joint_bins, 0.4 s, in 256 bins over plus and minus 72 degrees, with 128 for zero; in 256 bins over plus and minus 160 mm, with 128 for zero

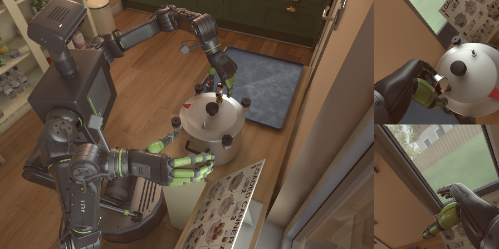R joints 49 56 12 120 60 -78 89, 476 -342 412, 69 68 -25, 72 -66 20, 96, tips 15 -12 123, 21 106 124, 4 106 125, -13 107 122, -28 104 102. L joints 106 28 -80 84 92 -74 17, 543 38 239, 0 1 -100, -74 67 0, 45, tips 15 -5 124, 15 -88 125, 7 -43 74, -10 -40 63, -22 -40 58. Torso joints 295. Base. Camera 525 -684 898, -10 64 -77, 99 10 -4

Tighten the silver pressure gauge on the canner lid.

129 128 128 128 128 128 128 255 128 128 128 128 128 128 128 128 128 128 128 128 128 128 128 143 113 110 131 106 100 221 118 128 127 128 128 128 128 128 128 128 128 128 130 129 128 129 127 128 128 128
